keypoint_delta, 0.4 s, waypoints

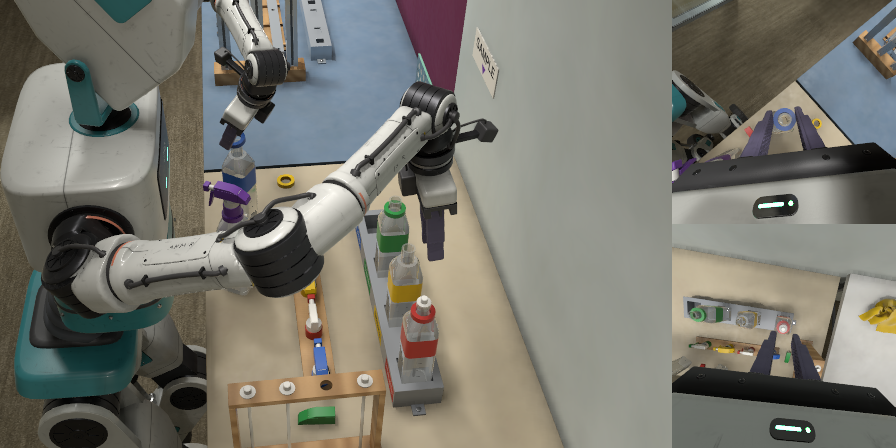R 167 872 885, 12 99 2, 13 0 -99, 28. L -192 992 1318, -33 86 39, 45 -22 87, 40. Base. Camera 1241, 1 68 73, 100 -2 0

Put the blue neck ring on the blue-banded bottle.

R500500500 L494508487505489512513496529 B500500500
